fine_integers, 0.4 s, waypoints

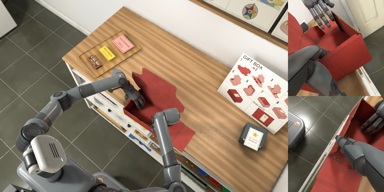R 550 -191 907, -7 -45 -89, 11 88 -46, 27, tips 59 103 74, 33 141 98, 6 153 101, -22 145 97. L 626 105 838, -2 -3 -100, -2 100 -3, 96, tips 16 11 122, 29 -104 124, 6 -105 125, -18 -104 121. Base. Camera 107 -406 2245, 37 30 -88, 59 -81 -3
54982,-19079,90719,-1972,-30106,7254,2720,5888,10324,7359,3312,14096,9755,560,15292,10135,-2191,14454,9676,62601,10452,83773,372,-31200,432,9600,1630,1104,12244,2885,-10402,12413,560,-10498,12509,-1776,-10445,12094,0,0,0

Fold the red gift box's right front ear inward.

54974,-19046,90593,-1818,-30134,7184,2853,5884,10307,7363,3314,14351,9528,560,15261,10195,-2205,14391,9650,62299,10536,82634,243,-31005,-173,9600,1657,1049,12249,2931,-10397,12395,560,-10382,12666,-1792,-10429,12060,1,-1,-6
